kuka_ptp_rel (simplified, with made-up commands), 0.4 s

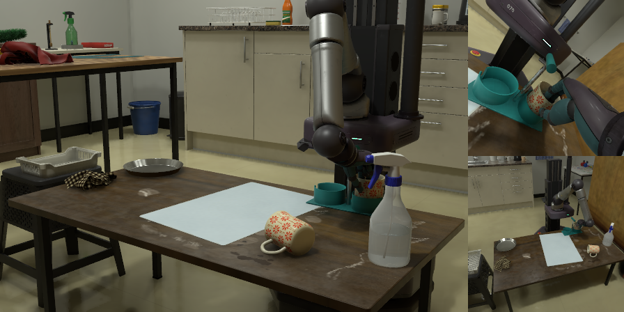R joints -14 52 9 101 18 82 -165, 281 166 502, -37 6 -93, -92 6 38, 5, tips 15 38 124, 24 58 125, 6 58 125, -10 43 56, -22 42 51. Torso joints 330. Base. Camera 1644 780 916, -78 -59 -22, -60 80 0

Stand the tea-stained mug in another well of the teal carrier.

GRIP(26.9)
SET_thumb({thumb_x 0.0, thumb_y -9.8, thumb_z 0.2})
SET_index({index_x -0.1, index_y 8.2, index_z 0.0})
SET_middle({middle_x 0.1, middle_y 7.7, middle_z 0.0})
SET_ring({ring_x 0.3, ring_y -1.0, ring_z 5.3})
SET_little({little_x 0.1, little_y -1.6, little_z 6.0})
